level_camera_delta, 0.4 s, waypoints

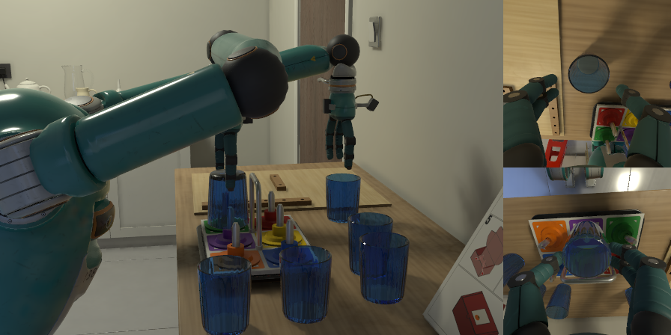R -48 277 1123, -2 100 0, -13 -1 99, 63, tips 0 -42 145, 12 38 146, -12 38 146. L 197 291 1350, 0 100 0, 15 0 -99, 87, tips 0 53 145, 12 -51 147, -12 -51 146. Base. Camera 436, 0 22 97, 100 1 0

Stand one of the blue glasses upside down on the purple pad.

R503520501500500499485t500526495i500480496m500479496 L500500500500500500501t500501500i500499500m500499500 B500500500
